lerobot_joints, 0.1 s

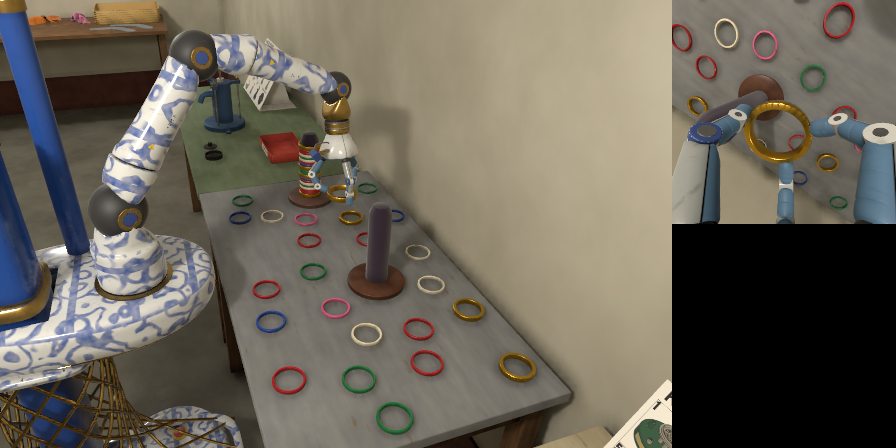R joints -24 31 -15 85 -2 66 -83, 559 77 238, 1 -17 -98, -8 98 -17, 67, tips 0 -50 152, 30 21 133, -31 21 133. Torso joints 557. Base. Camera 168 -989 837, 29 80 -52, 95 -33 2
{"j1.pos": -24.2, "j2.pos": 31.1, "j3.pos": -15.2, "j4.pos": 84.5, "j5.pos": -2.3, "j6.pos": 66.5, "j7.pos": -83.0, "grip.pos": 47, "thumb_x.pos": 0.0, "thumb_y.pos": -49.8, "thumb_z.pos": 151.7, "index_x.pos": 29.8, "index_y.pos": 21.3, "index_z.pos": 133.5, "middle_x.pos": -31.0, "middle_y.pos": 21.2, "middle_z.pos": 133.5, "t1.pos": 556.6, "forward.pos": 0.0, "left.pos": 0.0, "turn_left.pos": 0.0}

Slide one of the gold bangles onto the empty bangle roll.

{"j1.pos": -18.9, "j2.pos": 34.8, "j3.pos": -15.2, "j4.pos": 74.9, "j5.pos": -1.7, "j6.pos": 71.5, "j7.pos": -88.0, "grip.pos": 36, "thumb_x.pos": 0.0, "thumb_y.pos": -34.3, "thumb_z.pos": 150.4, "index_x.pos": 28.3, "index_y.pos": 15.8, "index_z.pos": 132.6, "middle_x.pos": -28.0, "middle_y.pos": 15.5, "middle_z.pos": 132.3, "t1.pos": 556.6, "forward.pos": 0.0, "left.pos": 0.0, "turn_left.pos": 0.0}
